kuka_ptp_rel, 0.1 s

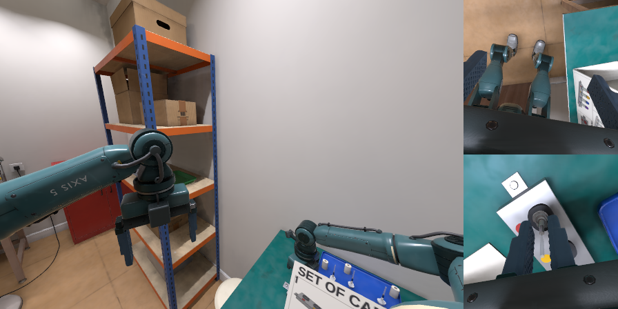R joints 34 79 -56 97 77 -70 15, 376 -465 54, 0 0 -100, 4 -100 0, 16. L joints 98 4 -72 84 -83 109 -98, 415 -43 372, 0 0 -100, 0 -100 0, 110. Torso joints 453. Base. Camera 112 -44 632, 86 -45 -24, -47 -88 0

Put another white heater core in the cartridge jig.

R: PTP_REL {A1 0.48, A2 0.77, A3 0.50, A4 0.96, A5 0.57, A6 -0.96, A7 0.18}
L: PTP_REL {A1 -0.02, A2 0.04, A3 0.01, A4 0.10, A5 0.00, A6 -0.01, A7 0.05}
